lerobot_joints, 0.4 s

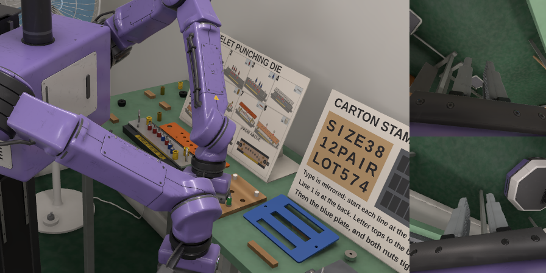R joints 133 32 27 94 -32 -68 -52, 540 -262 126, 0 0 -100, -98 -18 0, 30. L joints 133 -5 39 94 -11 -43 -22, 476 -62 124, 5 -25 -97, 98 18 0, 22. Torso joints 708. Base. Camera 838 -998 902, -32 81 -49, 91 40 8
{"right_j1.pos": 133.1, "right_j2.pos": 31.9, "right_j3.pos": 26.8, "right_j4.pos": 94.3, "right_j5.pos": -31.5, "right_j6.pos": -67.9, "right_j7.pos": -52.0, "right_grip.pos": 32, "left_j1.pos": 133.3, "left_j2.pos": -5.0, "left_j3.pos": 39.2, "left_j4.pos": 93.7, "left_j5.pos": -11.4, "left_j6.pos": -42.7, "left_j7.pos": -21.8, "left_grip.pos": 23, "t1.pos": 708.1, "forward.pos": 0.0, "left.pos": 0.0, "turn_left.pos": 0.0}

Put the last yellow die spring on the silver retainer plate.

{"right_j1.pos": 133.3, "right_j2.pos": 31.9, "right_j3.pos": 26.7, "right_j4.pos": 94.4, "right_j5.pos": -31.6, "right_j6.pos": -67.9, "right_j7.pos": -51.9, "right_grip.pos": 32, "left_j1.pos": 133.5, "left_j2.pos": -4.8, "left_j3.pos": 39.2, "left_j4.pos": 94.1, "left_j5.pos": -11.5, "left_j6.pos": -42.5, "left_j7.pos": -21.7, "left_grip.pos": 23, "t1.pos": 708.1, "forward.pos": -53.3, "left.pos": 2.8, "turn_left.pos": -6.6}
